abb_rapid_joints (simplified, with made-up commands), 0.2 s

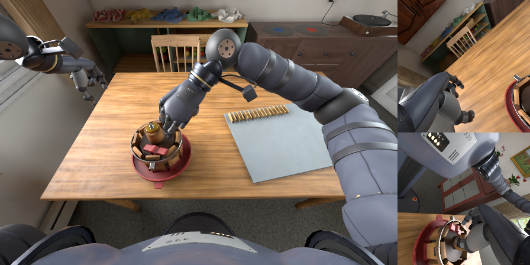R joints 82 22 -68 106 118 -74 -65, 365 66 257, 9 31 -95, -79 60 12, 20, tips 15 23 125, 15 71 126, 6 44 74, -10 40 66, -22 39 59. L joints 119 76 -100 121 79 -74 44, 488 322 283, 0 0 -100, -100 3 0, 39, tips 15 -10 124, 15 -84 125, 7 -44 74, -9 -40 66, -21 -39 60. Torso joints 618. Base. Camera 124 1 570, 60 1 -80, 2 -100 0
T_ROB_R: MoveAbsJ [81.5,22.0,-68.3,106.2,117.7,-73.9,-64.7], v10, fine, tool0;
T_ROB_R: g_MoveTo 19.7;
T_ROB_R: Set_thumb [14.9,22.8,124.7];
T_ROB_R: Set_index [15.4,71.3,125.8];
T_ROB_R: Set_middle [6.4,43.7,74.5];
T_ROB_R: Set_ring [-9.8,40.1,66.1];
T_ROB_R: Set_little [-21.6,39.0,59.3];
T_ROB_L: MoveAbsJ [118.5,76.2,-100.4,120.6,79.3,-74.5,44.4], v10, fine, tool0;
T_ROB_L: g_MoveTo 39.3;
T_ROB_L: Set_thumb [14.9,-9.6,124.1];
T_ROB_L: Set_index [14.7,-84.3,124.9];
T_ROB_L: Set_middle [6.6,-43.6,73.9];
T_ROB_L: Set_ring [-9.5,-40.1,65.9];
T_ROB_L: Set_little [-21.0,-38.7,59.7];
Set_torso [617.5];
Set_base [0.0,0.0,0.0];

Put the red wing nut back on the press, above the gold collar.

T_ROB_R: MoveAbsJ [81.2,18.8,-68.3,106.1,117.4,-76.2,-70.2], v100, fine, tool0;
T_ROB_R: g_MoveTo 19.3;
T_ROB_R: Set_thumb [14.9,23.5,124.2];
T_ROB_R: Set_index [15.3,70.1,125.3];
T_ROB_R: Set_middle [6.3,43.8,74.7];
T_ROB_R: Set_ring [-9.9,40.3,65.4];
T_ROB_R: Set_little [-20.6,38.9,59.0];
T_ROB_L: MoveAbsJ [118.6,76.2,-100.4,120.6,79.3,-74.5,44.5], v10, fine, tool0;
T_ROB_L: g_MoveTo 39.5;
T_ROB_L: Set_thumb [14.8,-8.9,124.5];
T_ROB_L: Set_middle [6.6,-43.8,73.4];
T_ROB_L: Set_ring [-9.5,-40.5,65.8];
T_ROB_L: Set_little [-20.8,-38.7,59.8];
